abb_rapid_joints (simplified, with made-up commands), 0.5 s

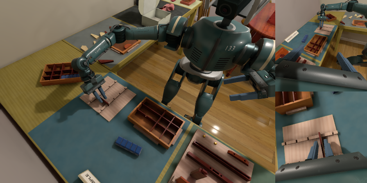R joints 83 66 -83 67 -63 83 -81, 514 -411 39, 8 49 -87, 99 -17 0, 20. L joints 54 50 -16 136 -79 77 -15, 344 101 258, 29 -82 -50, -94 -15 -29, 110. Torso joints 267. Base. Camera 809 -58 655, -55 -27 -79, -48 88 3
T_ROB_R: MoveAbsJ [82.6,65.5,-82.9,67.5,-63.3,83.5,-80.5], v10, fine, tool0;
T_ROB_R: g_MoveTo 20.0;
T_ROB_L: MoveAbsJ [54.0,50.4,-15.5,135.8,-78.7,76.9,-14.5], v10, fine, tool0;
T_ROB_L: g_MoveTo 110.0;
Set_torso [266.8];
Set_base [0.0,0.0,0.0];

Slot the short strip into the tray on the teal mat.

T_ROB_R: MoveAbsJ [81.4,65.6,-83.0,67.6,-63.2,82.3,-81.1], v20, fine, tool0;
T_ROB_R: g_MoveTo 0.0;
Set_base [-0.2,0.1,0.0];
